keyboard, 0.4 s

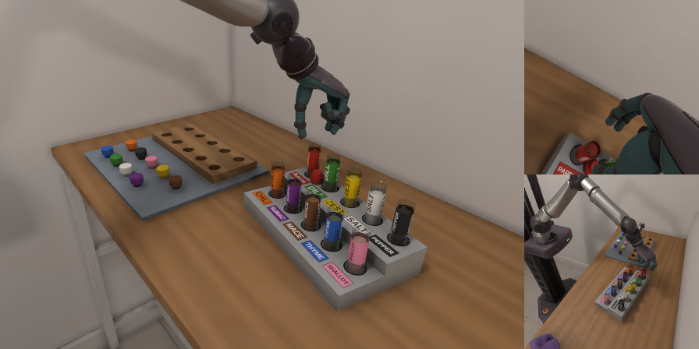R 113 275 691, 0 100 0, 88 0 47, 53, tips 15 14 125, 23 82 126, 6 82 125, -10 40 66, -21 39 59. Base. Camera 435, 1 48 88, 100 -2 0

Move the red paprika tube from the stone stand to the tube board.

> f5 x9 thumb 1 7 0 index 0 -5 -1 middle 0 -5 0 little 1 0 0
